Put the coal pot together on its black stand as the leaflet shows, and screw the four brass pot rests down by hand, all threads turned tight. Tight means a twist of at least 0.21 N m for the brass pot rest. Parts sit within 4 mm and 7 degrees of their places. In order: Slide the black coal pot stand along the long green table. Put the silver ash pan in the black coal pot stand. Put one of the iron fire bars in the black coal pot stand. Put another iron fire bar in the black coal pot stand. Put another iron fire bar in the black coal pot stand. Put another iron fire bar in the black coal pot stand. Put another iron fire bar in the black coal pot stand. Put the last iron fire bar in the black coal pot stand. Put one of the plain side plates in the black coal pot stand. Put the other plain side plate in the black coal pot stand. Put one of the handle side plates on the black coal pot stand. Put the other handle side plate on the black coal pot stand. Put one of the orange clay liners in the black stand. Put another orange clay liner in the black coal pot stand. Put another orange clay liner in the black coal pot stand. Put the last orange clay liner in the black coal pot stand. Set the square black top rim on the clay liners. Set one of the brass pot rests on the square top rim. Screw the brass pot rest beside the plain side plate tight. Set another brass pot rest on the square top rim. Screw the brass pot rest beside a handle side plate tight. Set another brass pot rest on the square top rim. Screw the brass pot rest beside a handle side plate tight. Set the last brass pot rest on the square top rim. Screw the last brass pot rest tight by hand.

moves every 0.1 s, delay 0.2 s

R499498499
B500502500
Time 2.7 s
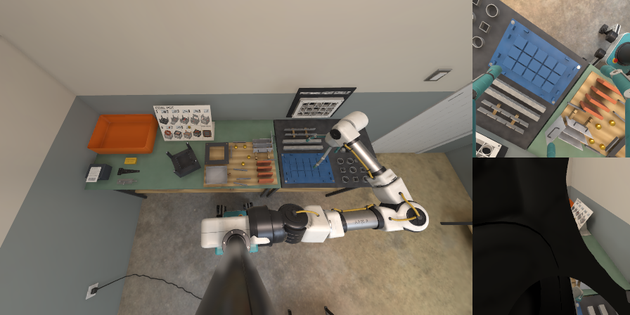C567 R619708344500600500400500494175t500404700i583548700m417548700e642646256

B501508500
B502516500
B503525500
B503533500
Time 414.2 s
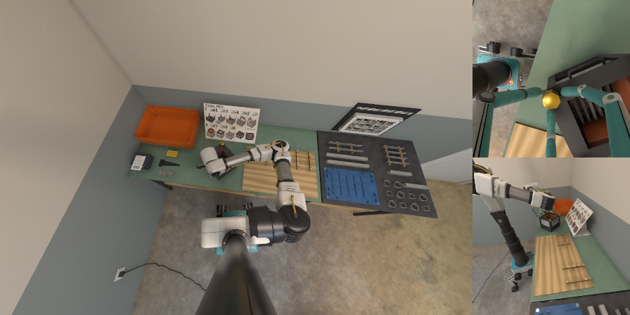C567 R466754329500600500508500600037t500475699i521513700m479512699e556686339

R500499499500420500500
R499499499500421500500e500475507
R499499499500421499500
R499498499500420499500
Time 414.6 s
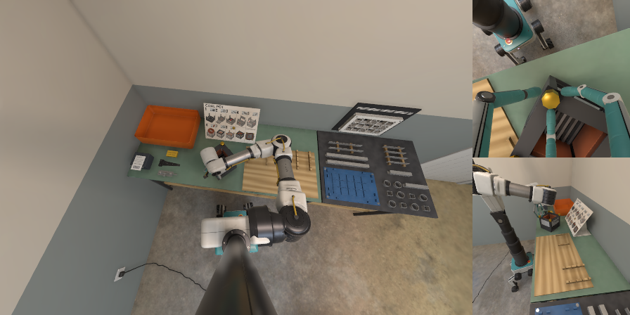C567 R466754329500600500427500569037t500475699i521513700m479512699e556678342

R499499498500420500500
R499499499500420500500
R499499499500420500500
R499499499500420500500e497478504
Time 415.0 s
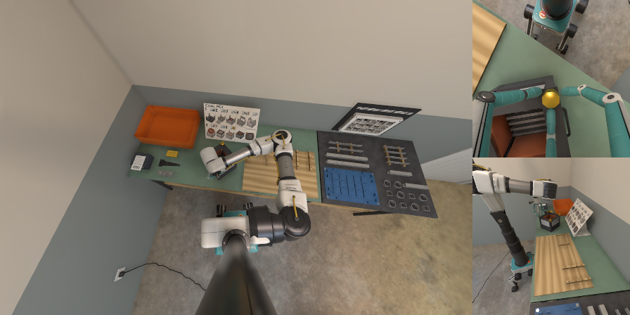C567 R466754329500600500401500486037t500475699i521513700m479512699e555671343

R499499499500420500500
R499499499500421500500
R499499498500421500500
R500499499500420500500
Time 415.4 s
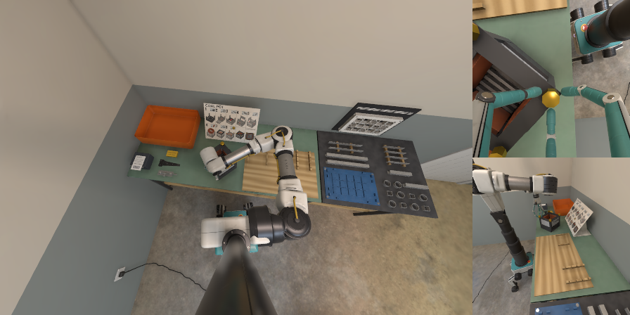C567 R466754329500600500449500414037t500475699i521513700m479512699e554664345

R499499499500420500500
R499498499501420500500e496482501
R499499499500420500500
R499499499500420500500
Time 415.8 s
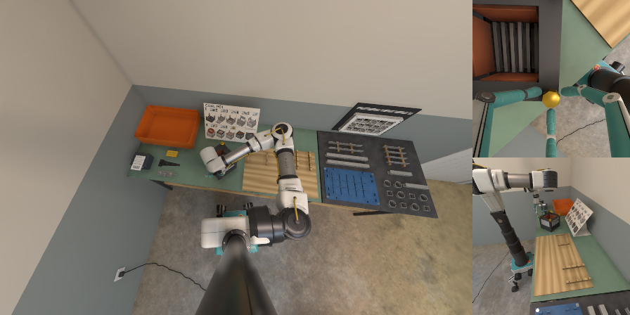C567 R466754329500600500535500406037t500475699i521513700m479512699e553659345

R499500499500420500500t500504500i495496499m504498500
R500499499500421500500
R499498499500434500500t500504500i496497500m504498500
R499499499500458500500t500504500i501500500m504498500
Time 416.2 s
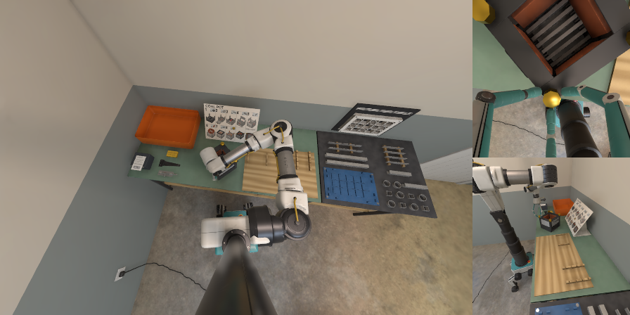C567 R466755329500600500595500469031t500478699i519511699m481511699e551655345

R499499499500479500500t500504500m504498500
R499499499t500501500i496497499m503499499
Rt500505498i490494497m509496497
Rt500506498i489494497m510495496
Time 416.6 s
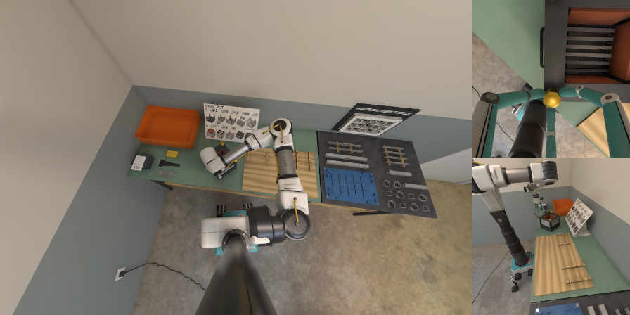C567 R466755329500600500599500516028t500481700i519511700m483509700e551653346

Rt500508497i489494496m512495496
R499499499500504500500
R499499499500525500500t500507498
R499499499500549500500
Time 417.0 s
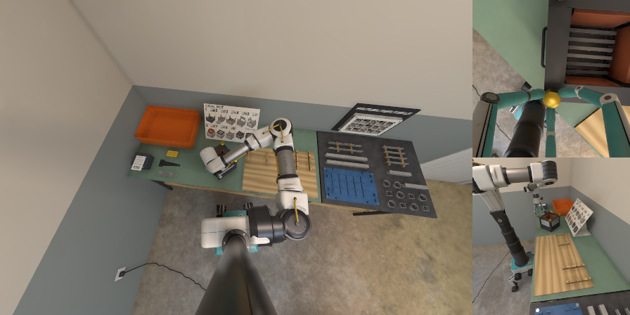C567 R466755329500600500599500517025t500482699i517510699m483509699e551653346

R499499499500567500500m511494496
R499499499500575500500
R500499499501578500500
R499499499501579500500t500508498i486494496m511493496
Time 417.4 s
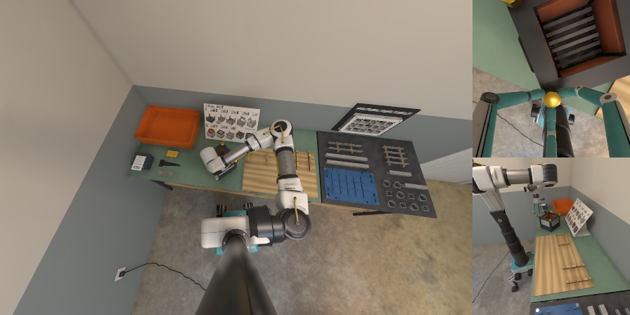C567 R466755329500600499590500456025t500482699i518509699m484509699e552657345

R499499499500579500500t500509497i484494495m513492495e504516498
R499499499500579500500t500511497i483493495m515491495
R499499498500579500500
R499499498500580500500t500509497i485494495m513492495
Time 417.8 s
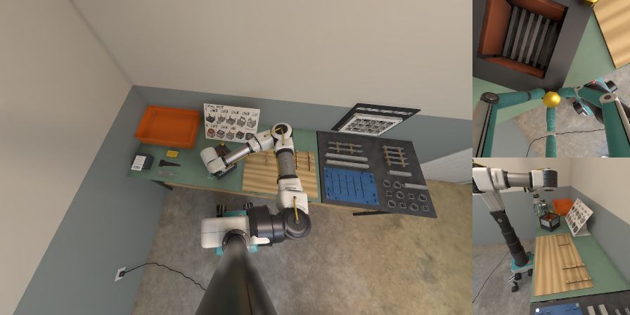C567 R466755329500600500522500403025t500482699i517510699m484509699e554663345

R499499498500580500500t500511497i483493495m515492495
R499499498500580500500e504518497
R499499498500579500500i484493495
R499499498500579500500
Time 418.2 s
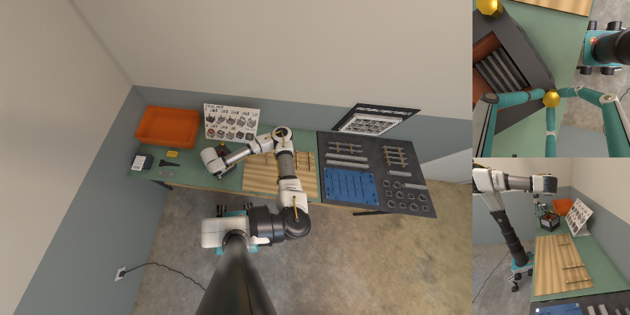C567 R466755329500600500438500422025t500481699i517509699m484508699e555669344

R499499498500579500500
R499499498500579500500
R498499498500580500500e503521494
R498499498500580500500
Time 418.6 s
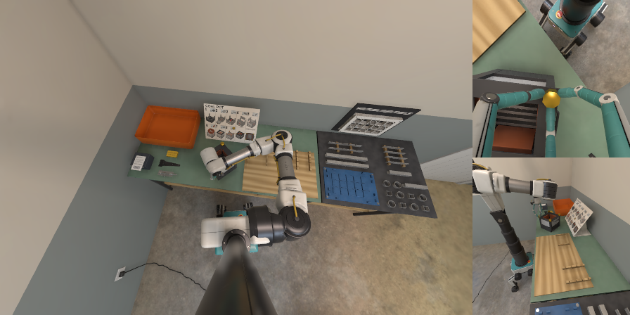C567 R466755329500600500400500499025t500481699i517509699m483508699e556676342

R498499498500580500500
R498499499500579500500
R498499499500579500500
R498499499500579500500e502524491
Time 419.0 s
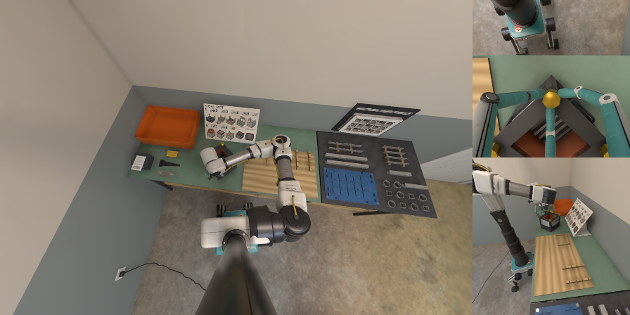C567 R466755329500600500436500577025t500482699i516510699m483508699e556683340

R498500499500580500500
R498500499500580500500
R498499499500580500500
R499499499501575500500t500508498i489494496m512494496e499525487
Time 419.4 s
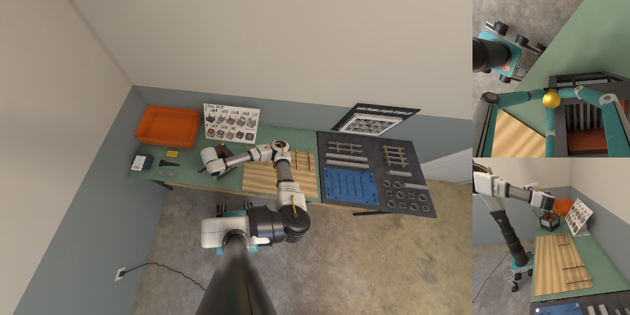C567 R465755329500600499520501598025t500482699i516510699m483508699e556692337

R499499499501556500500t500502499i496498499m504498499
R499499499501534500500t500499500i501500500m499500500
R499500499500516500500t500499500i501501500m499500500
Rt500498500i501501500m498500500
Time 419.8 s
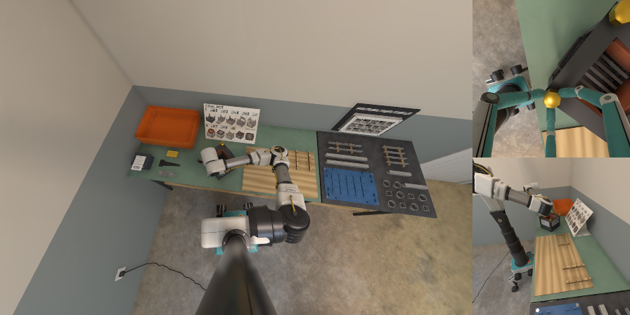C567 R466756329500600500578500563027t500481699i518510700m483509700e555699333

Rt500498500i501501500m498501500
R499499499t500497500i502502500m497501500
Rm497502500
Rt500498500i502501500m499502500
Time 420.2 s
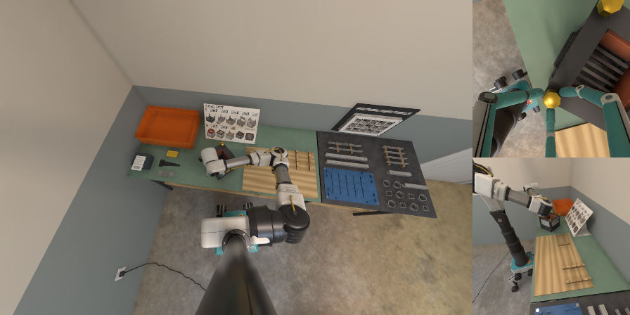C567 R465756329500600500581501559032t500478699i520512700m480510700e555700333

R499499499500487500500
R499499499500463500500
R499499499501441500500t500499501
R499499499501428500500e503472514
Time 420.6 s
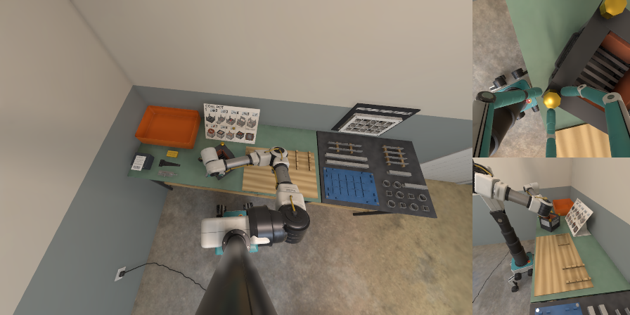C567 R465756329500600500572501569036t500476699i521513700m479512700e556698334

R499500499500423500500t500499500
R500499499500421499500
R500499499500421499500
R500499499500420500500
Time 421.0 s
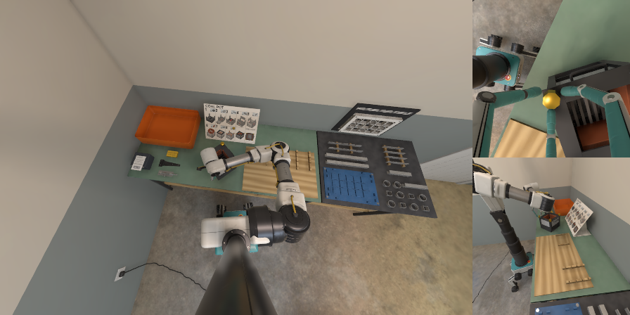C567 R465755329500600500497500600037t500475699i521513700m479512700e556689338

R499499499500420500500e501473509
R499499499500420500500
R499499499500421500500
R499500498500421499500
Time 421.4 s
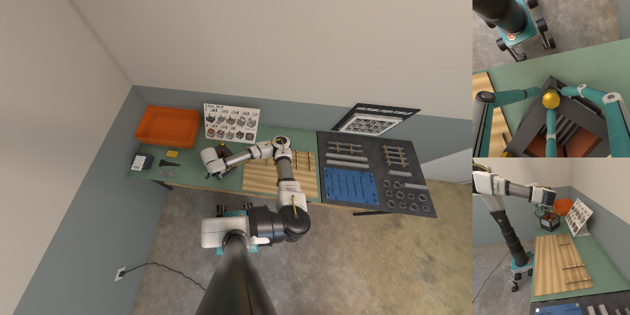C567 R466755329500600501420499560037t500475699i521513700m479512700e556681341

R499499499500421500500
R499499499500420500500
R499499499500420500500
R499499499500420500500e498476505
